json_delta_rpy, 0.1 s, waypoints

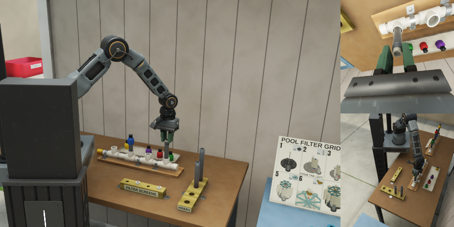R 233 -431 171, 0 -1 -100, 48 88 0, 23. Base. Camera -1204 -367 774, 95 -5 -31, -4 -100 3

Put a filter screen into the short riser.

{"arm": {"position": {"x": -0.2, "y": 0.1, "z": -0.3}, "rotation": {"roll": -0.1, "pitch": -0.2, "yaw": -0.3}, "grip": 0.32}}
